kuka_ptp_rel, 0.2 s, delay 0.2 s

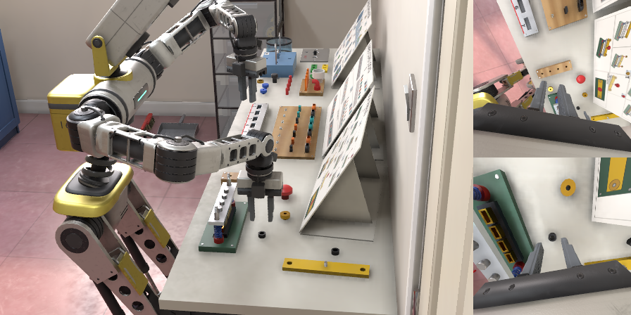R joints 91 33 -105 98 -91 76 -26, 445 -126 61, 0 0 -100, 100 2 0, 36. L joints 125 52 -105 117 -65 92 -56, 363 196 262, 1 -1 -100, 88 -48 1, 23. Torso joints 385. Base. Camera 709 -1606 986, -19 87 -45, 98 19 -5

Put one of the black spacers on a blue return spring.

R: PTP_REL {A1 -0.12, A2 0.04, A3 -0.05, A4 -0.08, A5 -0.08, A6 -0.11, A7 -0.09}
R: GRIP(35.3)
L: PTP_REL {A1 0.48, A2 3.70, A3 0.63, A4 -2.27, A5 -1.08, A6 3.47, A7 -5.04}
